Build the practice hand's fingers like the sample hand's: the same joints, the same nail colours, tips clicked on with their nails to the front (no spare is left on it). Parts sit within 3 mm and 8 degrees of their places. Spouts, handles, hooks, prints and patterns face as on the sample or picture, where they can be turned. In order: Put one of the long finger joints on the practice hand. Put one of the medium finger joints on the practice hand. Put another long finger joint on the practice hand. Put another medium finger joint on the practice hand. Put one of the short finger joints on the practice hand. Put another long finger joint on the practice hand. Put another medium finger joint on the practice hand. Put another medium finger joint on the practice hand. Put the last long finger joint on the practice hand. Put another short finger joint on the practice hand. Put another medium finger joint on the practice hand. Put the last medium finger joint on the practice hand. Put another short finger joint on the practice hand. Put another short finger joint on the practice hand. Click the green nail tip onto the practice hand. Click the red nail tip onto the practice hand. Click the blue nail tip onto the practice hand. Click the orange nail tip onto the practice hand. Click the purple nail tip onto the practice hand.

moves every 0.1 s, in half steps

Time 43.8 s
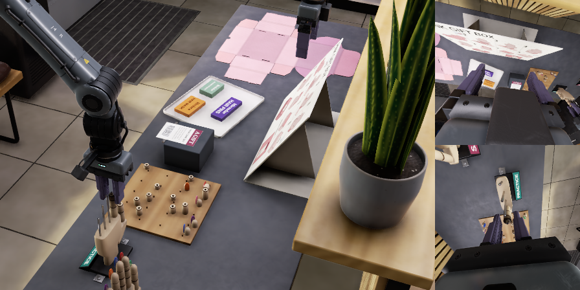C539 R447744502500600500406500535027e399620516 L564698596500600500465500406094e510673663

R502472501
R509470505
R518478515
R536500532
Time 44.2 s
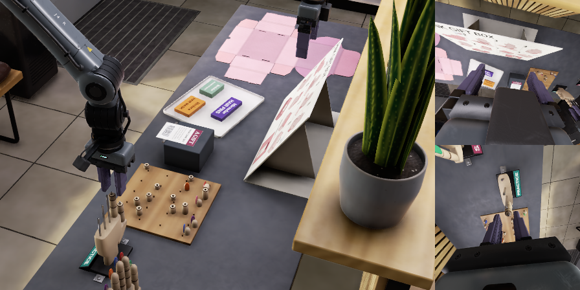C539 R449739503500600500406500535027e401613516 L564698596500600500465500406094e510673663

R551518542
R554530550500500500500e465654520
R559534551e490652528
R567540553
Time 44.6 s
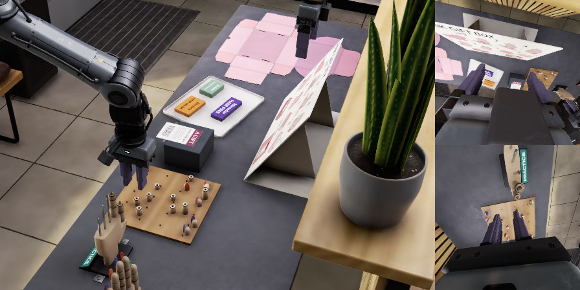C539 R461744514500600500406500535027e396642520 L563698596500600500465500406094e510672663

R572546557
R571550562e557586522
R571550562e566566518
R572550557e569558521
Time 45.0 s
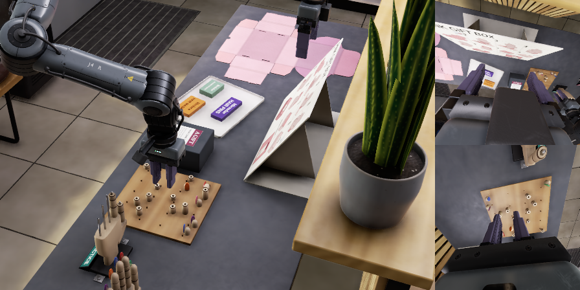C539 R475754525500600500406500535027e408662525 L564698596500600500465500406094e510673663

R571554559e568558528
R570556560
R566556558
R559550551
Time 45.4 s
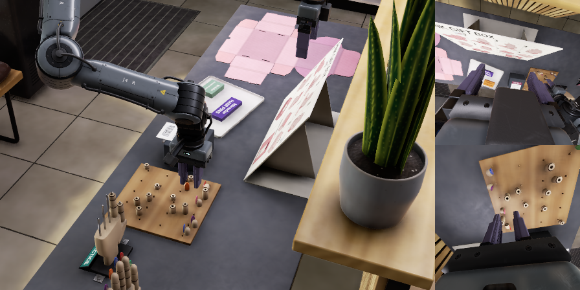C539 R491766538500600501406500535027e423675533 L564698596500600500465500406094e510673663

R545542540
R531530526
R517518514
R506508505
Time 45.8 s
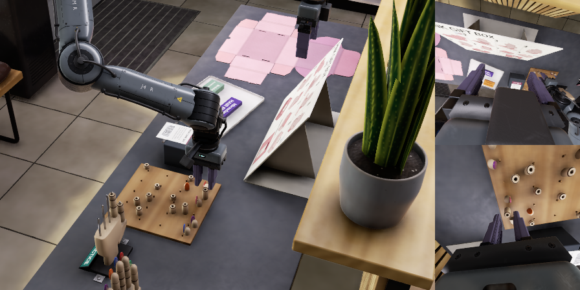C539 R500775546500600500406500535027e431681538 L564698596500600500465500406094e510673663

R502504501
hold
hold
R498510499
